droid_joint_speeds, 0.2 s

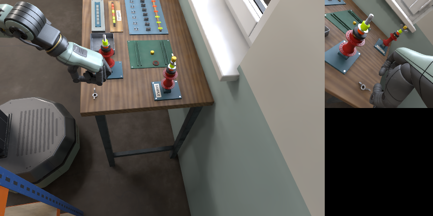R joints 30 -7 115 9 -72 -27, 480 -184 868, -2 -13 -99, 100 -10 -1, 14, tips 22 32 128, 24 77 129, 8 53 88, -14 49 78. Torso joints 724. Base. Camera 529 -666 1467, 23 48 -85, 96 -24 13

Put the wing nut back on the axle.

[0.00, -0.05, -0.23, 0.02, 0.27, -0.05, 0.87, 0.000, -0.003, 0.005, -0.002, 0.014, 0.006, 0.000, -0.003, 0.008, 0.003, 0.000, 0.008, 0.000, 0.000, 0.000, 0.00]
